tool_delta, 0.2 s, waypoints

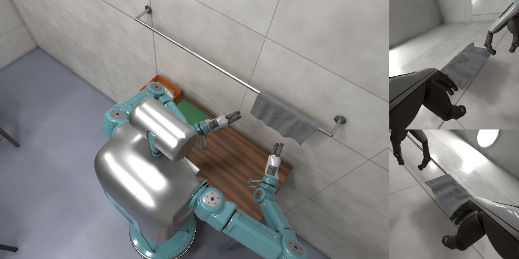R 433 1067 519, 48 31 82, -3 -93 37, 40, tips 15 19 124, 21 74 125, 4 74 125. L 242 1033 661, 77 34 54, -47 87 11, 39, tips 15 -20 124, 21 -74 126, 4 -74 125. Base. Camera 1372, 5 87 50, 100 -6 0

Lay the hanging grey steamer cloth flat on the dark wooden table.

R493497505486498495501t500500500i500499500 L508505509512492503500t500500500
